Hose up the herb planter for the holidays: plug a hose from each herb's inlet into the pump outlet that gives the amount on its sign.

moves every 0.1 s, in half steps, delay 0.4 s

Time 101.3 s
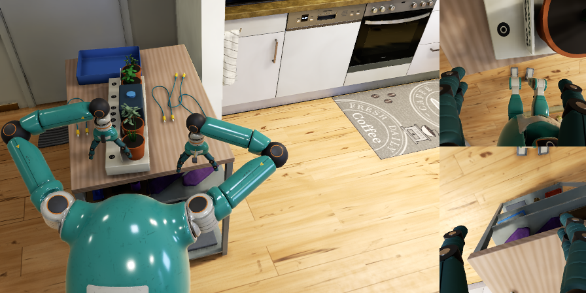C545 R484802520500600500400500501126t500425646i512574647m488574647e555756495 L401793527500600500600500498126t500575645i512426647m488426647e329747508

hold
R500496500 L500494500
R500482500e499504506 L500482500e503508511
R500466500e496498510 L501466498502500501500e504506517
R500454500503500499500e495486509 L500456500e504492512
R501446498e493478507 L500446500e509480508
R501446498e494474506 L500446500e509476505
R500450500e494468501 L501450498e506472501
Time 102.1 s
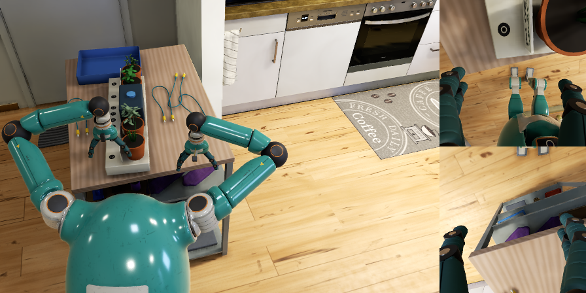C545 R484799520500600500400500501126t500425646i512574647m488574647e554757496 L401790527500600500600500498126t500575645i512426647m488426647e330748508

R500462500e497470498 L500462500502500501500e501474498
R498466499e497472498 L500464500e501472498
R500458500e495468497 L500458500e505466496
R500456500e496466495 L500456500e505466496
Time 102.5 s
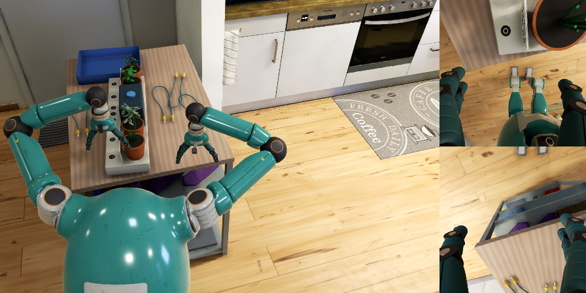C545 R485786520500600502400500501126t500425646i512574647m488574647e553750497 L401777527500600500600500499126t500575645i512426647m488426647e332743510

R500460500e496468495 L500460500e504470493
R500466500e495472492 L500466500e503472492
R500480500498500499500e496476491 L499480502498500499500e502478489
R501496503497500501500e498494496 L501496503e503498495
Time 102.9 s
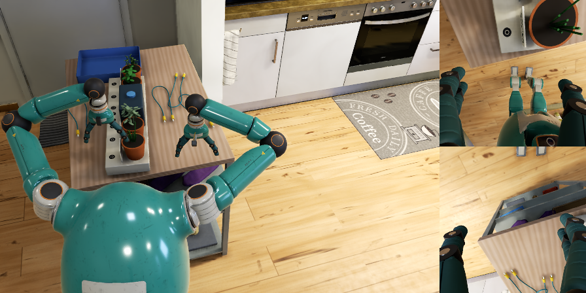C545 R484779519500600502400500501126t500425646i512574647m488574647e552745497 L401769527499600501600501499126t500575645i512426647m488426647e332738510

Re497506501 L501506503497500501500
hold
R500494500
hold
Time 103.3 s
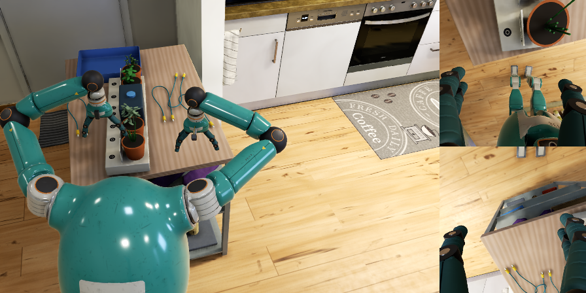C545 R484772519500600501400500501126t500425646i512574647m488574647e551739495 L401763527500600501600500499126t500575645i512426647m488426647e333732508

Rt500502500i500498500m500498500 Lt500497500i500503500m500503500
R501500506501490498500t500511500i500489500m500489500e501492498 L507488504501492498500t500489500i500511500m500511500e504484500
R504502512503480499500t500512500i500488500m500488500e504484493 L516478512501480498500t500488500i500512500m500512500e513466498
R506502518504466500500t500510499i500489499m500489499e507476488 L525468520501464498500t500490500i500511500m500511500e523446498
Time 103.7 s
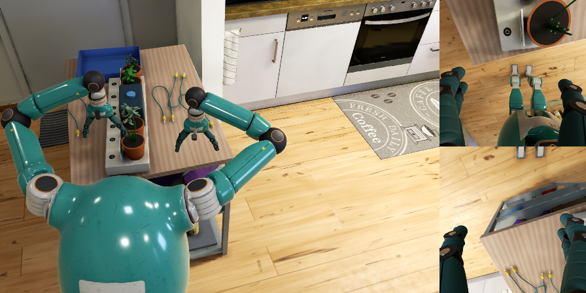C545 R484773520499600500400499501126t500425646i512574647m488574647e551740495 L401764527500600499600500499126t500575645i512426647m488426647e334733508

R510500522506452499500t500507499i500490499m500490499e509470485 L535462527501452498500t500492500i500511500m500511500e528438496
R510504525507446497500t500506500i500489500m500489500e508476486 L537472528499446497500t500494500i500511500m500511500e532436494
R511502528508444498500t500506500i500488500m500488500e506488490 L537480528499444497500t500494500i500511500m500511500e530442493
R511504528507442497500t500506500i500487500m500487500 L534488528499442497500t500494500i500511500m500511500e532464501
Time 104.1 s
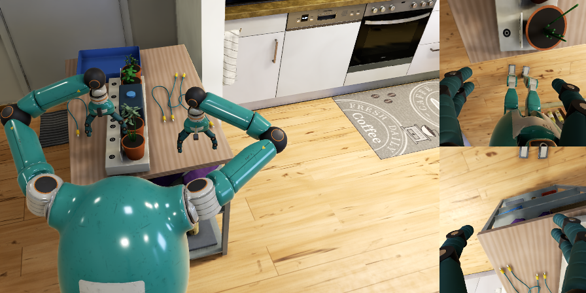C545 R485774521500600502400500491110t500436646i512563647m488563647e551739495 L403761529500600500600500509110t500564646i512437647m488437647e335730508

R511506528508444495500t500507500i500488500m500488500 L533492527499442497500t500493500i500511500m500511500e531482507
R510504530508444495500t500508500i500488500m500488500 L534488526500444496500t500492500i500511500m500511500e532486508
R509504527508444495500t500509500i500488500m500488500 L534490526499444497500t500492500i500512500m500512500e532484506
R509506527507444493500t500509500i500488500m500488500 L534494526499444497500t500491500i500512500m500512500e536492510
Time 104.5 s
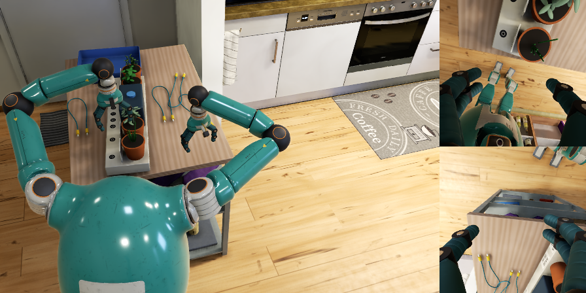C545 R487775527500600506412503453089t500443646i512549647m488549647e553734492 L411756535501600499588499547089t500556646i512450647m488450647e341716507

R510502530509444494500t500509500i500488500m500488500 L535486527499444497500t500491500i500512500m500512500e536486506
R511506528507444493500t500509500i500488500m500488500 L533492527498444496500t500491500i500512500m500512500
R511502528508444491500t500512500i500495500m500495500 L534488526499444497500t500489500i500511500m500511500
R509504527506444490500t500512500i500495500m500495500 L534490526497444498500t500488500i500506500m500506500
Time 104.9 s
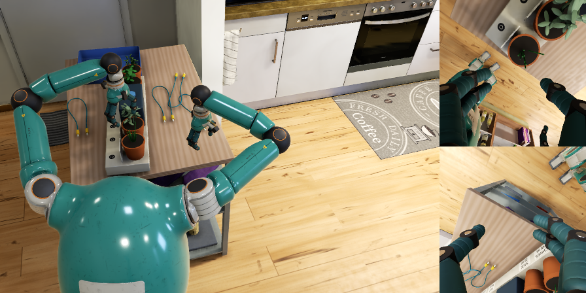C545 R489776533500599512439509422065t500453646i512535647m488535647e553736492 L418754541503600499561499579067t500547646i512463647m488463647e349713509

R509506527506446490500t500512500i500496500m500496500 L535490527497444498500t500487500i500504500m500504500
R508504521505456491500t500509500i500499500m500499500 L534492526498444496500t500493499i500502499m500502499
R505502515504470493500t500507498i500493498m500493498 L532492524498444496500t500489496i500510497m500510497
R502500508504484498500t500502500i500499500m500499500 L527490521499454497500t500495500i500501500m500501500
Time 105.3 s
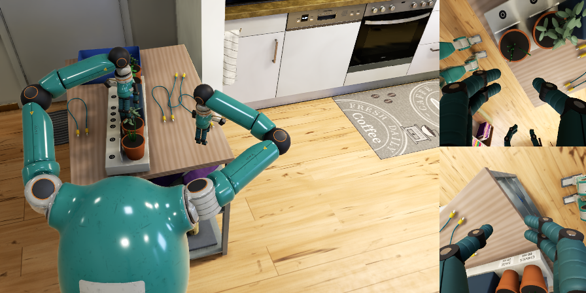C545 R492777540500598517481517403040t500467646i512524647m488524647e554738492 L427752547505600500518499598039t500533646i512478647m488478647e359710511

Rt500505499i500496499m500496499 L521494515498466499500t500490497i500507498m500507498
Rt500515495i500490497m500490497 L511498509498482499500t500502501i500496501m500496501
Rt500501500i500500501m500500501 L502498504500494500500t500501501
Ri500504501m500504501 Lt500503502
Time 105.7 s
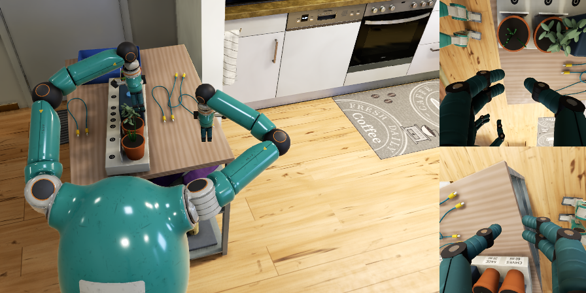C545 R493777544500598521505520402026t500476645i512519646m488519646e554739492 L433751552507600500483501598023t500523644i512483645m488483645e365709512

Rt500493503
hold
B501499499
B503497498
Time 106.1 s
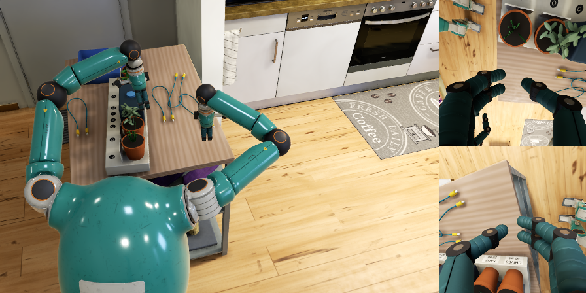C545 R493777544500598521506521402015t500483643i512515645m488515645e554739492 L435750553507600500471502596023t500521645i512481646m488481646e369709512

L502500501 B505493497
B508490495
B511487493
B513485491
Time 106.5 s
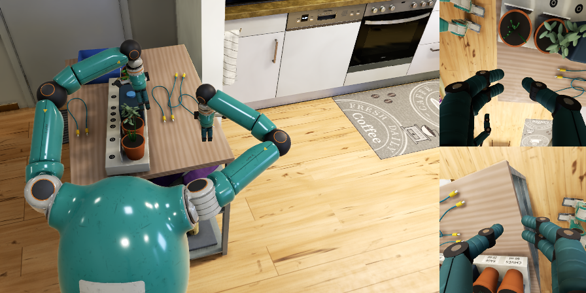C545 R493777544500598521506521402025t500478645i512520646m488520646e554739492 L435750553507600500471502596025t500522646i512480646m488480646e370709512

B515482490
B517479489
B519477487
B521474486
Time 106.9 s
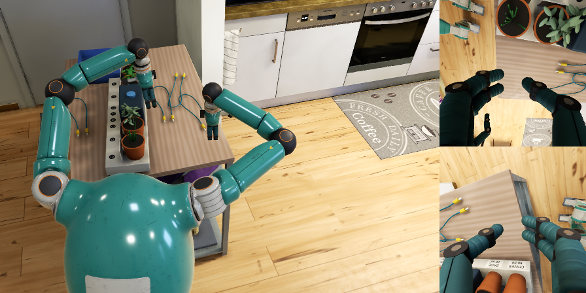C545 R500777547500598521504521402025t500478645i512520646m488520646e559739493 L442750557507600500473502596025t500522646i512480646m488480646e375709516

B523472484
B525470483
B527468482
B528466482
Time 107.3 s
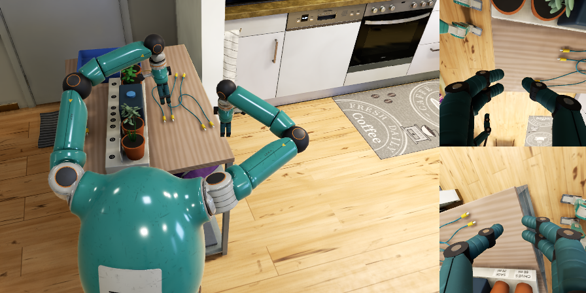C545 R513777552501598521500521402025t500478645i512520646m488520646e570739496 L456750564507600500477502597025t500522646i512480646m488480646e387709525

B529464481
B530463480
B531461479
B532461478
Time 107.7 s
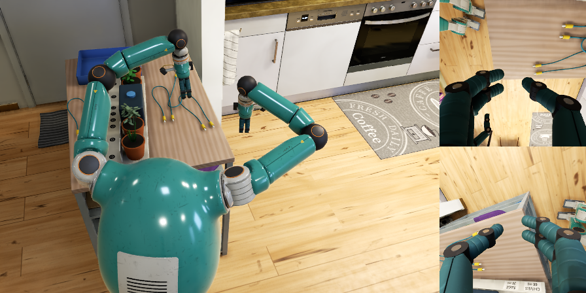C545 R536777559502598521495521402025t500478645i512520646m488520646e591739501 L480750575507600499482502598025t500522646i512480646m488480646e410709541

B532460478
B533459478
B533459478
B533459477
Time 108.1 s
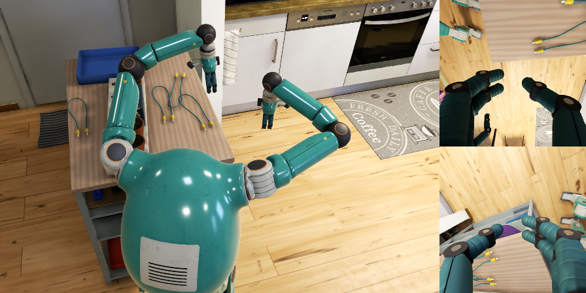C545 R561777565503598521489521403025t500478645i512520646m488520646e612739503 L506750585507600499488502599025t500522646i512480646m488480646e434709555

B533459477
B533459478
B532460478
B532461479
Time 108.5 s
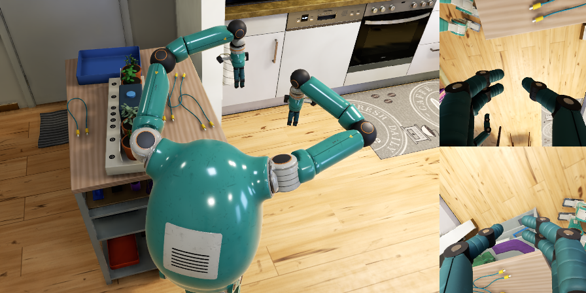C545 R585777570505598521483521404025t500478645i512520646m488520646e630739505 L531750592507600499494502600025t500522646i512480646m488480646e454708565

B531462479
B530463480
B529465480
B528467481
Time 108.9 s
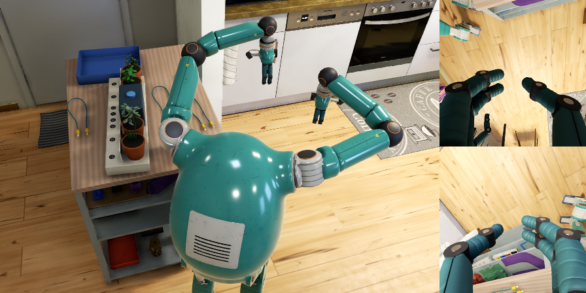C545 R612778573506598520477521405025t500478645i512520646m488520646e652739505 L560750599507600498501502600025t500522646i512480646m488480646e481709577

B526468483
B524470484
B522472485
B521475486
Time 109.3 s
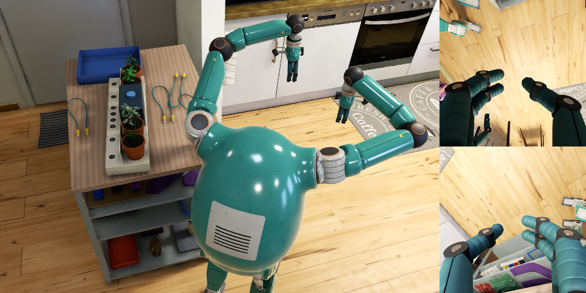C545 R639777575507598520470521407025t500478645i512520646m488520646e678739504 L589750604507600498508502600025t500522646i512480646m488480646e513709589

B519477487
B517480489
B515482490
B512485492
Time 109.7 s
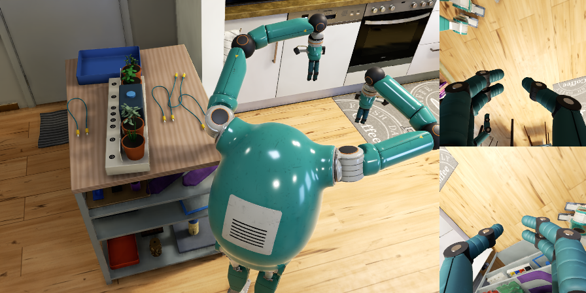C545 R656778575508598519466521408025t500478645i512520646m488520646e690739503 L607750606507600497512502599025t500522646i512480646m488480646e528709593

B510488493
B507491495
B505494497
hold
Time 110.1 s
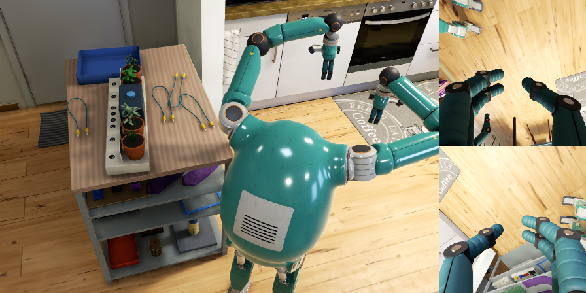C545 R670777574509598519463521409025t500478645i512520646m488520646e702739501 L621750607507600497515502599025t500522646i512480646m488480646e543709597

hold
hold
hold
hold
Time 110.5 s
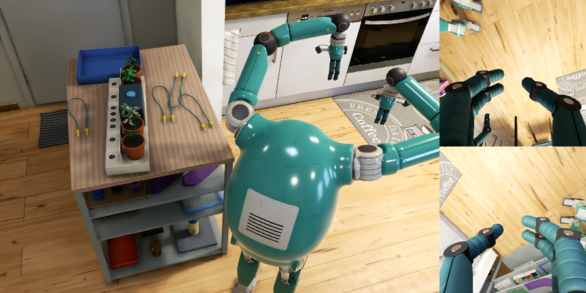C545 R675778574509598519462521410025t500478645i512520646m488520646e707739500 L627750608507600497516502599025t500522646i512480646m488480646e550709599

hold
B501499502
B505498507
B510496514
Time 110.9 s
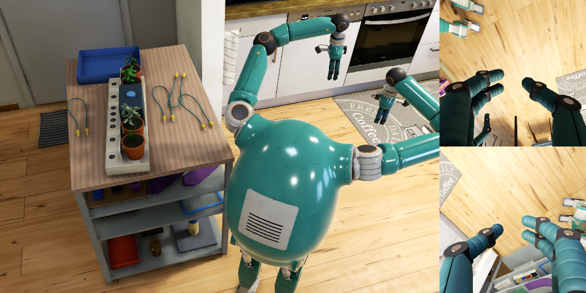C545 R675777574509598519462521410025t500478645i512520646m488520646e707739500 L627750608507600497516502599025t500522646i512480646m488480646e550708599

B516494521
B521492527
B526490534
B531488541
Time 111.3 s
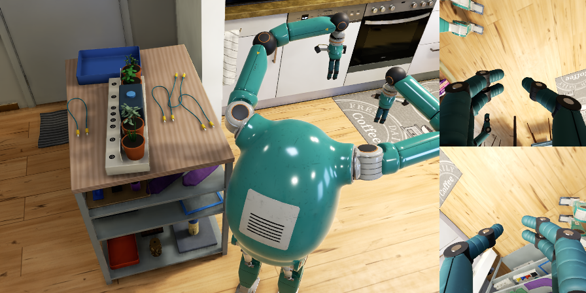C545 R675777576509598519464521409025t500478645i512520646m488520646e708739502 L626750609507600497515502599025t500522646i512480646m488480646e550709599

B536486547
B540485552
B544484557
B548483563
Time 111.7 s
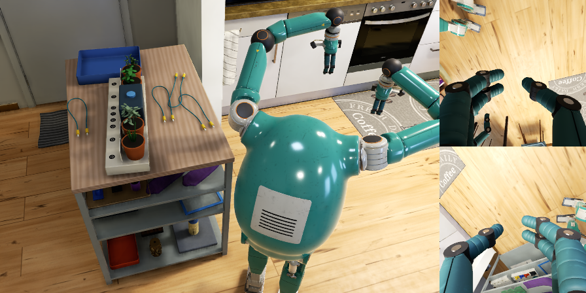C545 R674777595507598520473521406025t500478645i512520646m488520646e715739526 L622750623507600498504502600025t500522646i512480646m488480646e547709606

B552482568
B555481572
B558480575
B560480578
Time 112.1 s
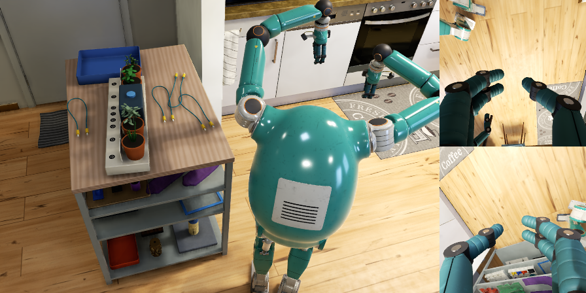C545 R670777621504598521487521403025t500478645i512520646m488520646e720739553 L615750641507600499490502599025t500522646i512480646m488480646e544709612

B562479581
B564479583
B565478584
B566478585
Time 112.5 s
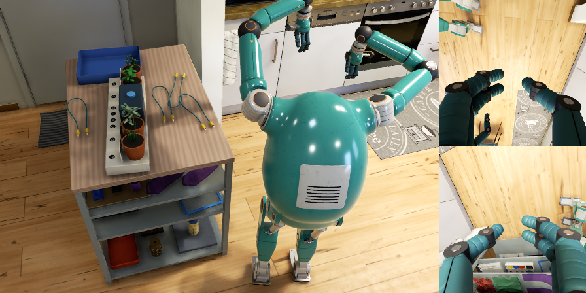C545 R655777663498598521511521403025t500478645i512520646m488520646e718739615 L596750669507600501466502594025t500522646i512480646m488480646e533709624

B566478586
B566478586
B565479585
B564479583
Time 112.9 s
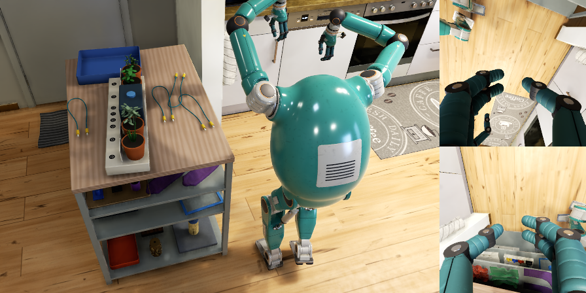C545 R632777697494598520532521408025t500478645i512520646m488520646e708739657 L574750690507600502446502584025t500522646i512480646m488480646e524708631

B562479581
B561479579
B558480576
B555481572
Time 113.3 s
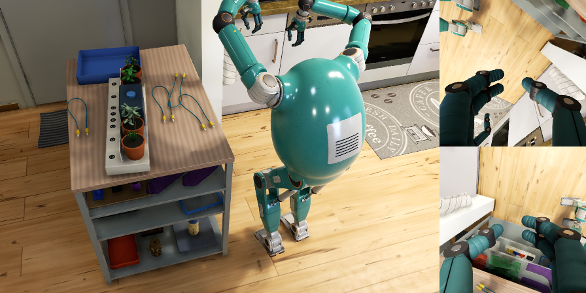C545 R598777728489598518555521419025t500478645i512520646m488520646e681739709 L543750707506600504427502568025t500522646i512480646m488480646e510709637

B552482568
B549483564
B545484559
B541485554
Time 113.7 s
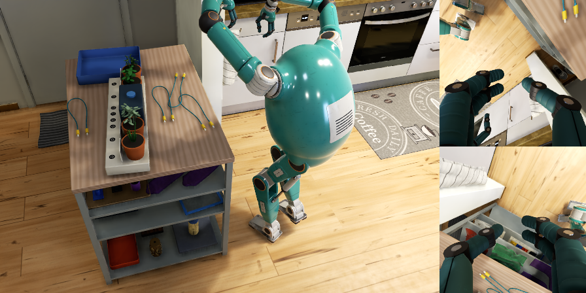C545 R556778750485598514574521436025t500478645i512520646m488520646e636739757 L509750716505600505412502547025t500522646i512480646m488480646e492709639

B537486548
B532488542
B527490535
B521491529
